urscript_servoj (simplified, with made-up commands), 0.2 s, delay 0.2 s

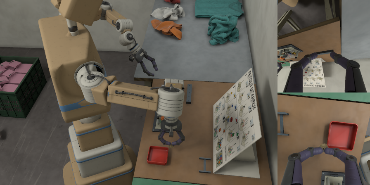R joints 96 45 -120 115 -74 -7 4, 306 -356 51, -7 -16 -99, -90 44 -1, 3, tips 0 -11 130, 0 9 131. L joints 70 43 -88 122 -46 -36 13, 409 112 108, 46 -46 -76, 71 71 0, 35, tips 0 26 146, 0 -25 147. Torso joints 502. Base. Camera -66 -1200 1196, 21 72 -66, 94 -33 -7
right: servoj([1.6835, 0.7879, -2.0995, 2.0086, -1.2927, -0.1275, 0.0779])
right: rq_move(250)
right: set_thumb([0.000, -0.011, 0.130])
right: set_index([0.000, 0.009, 0.131])
left: servoj([1.2302, 0.7516, -1.5334, 2.1352, -0.8011, -0.6340, 0.2287])
left: rq_move(185)
left: set_thumb([0.000, 0.026, 0.146])
left: set_index([0.000, -0.025, 0.147])
set_torso([0.502])
set_base([0.000, 0.000, 0.0000])

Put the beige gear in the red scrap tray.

right: servoj([1.6533, 0.9481, -2.0645, 2.1562, -1.3002, -0.0960, 0.7520])
right: rq_move(255)
right: set_thumb([0.000, -0.003, 0.125])
right: set_index([0.000, -0.003, 0.124])
left: servoj([1.2309, 0.7509, -1.5331, 2.1349, -0.8028, -0.6333, 0.2296])
set_base([0.000, 0.000, 0.0003])
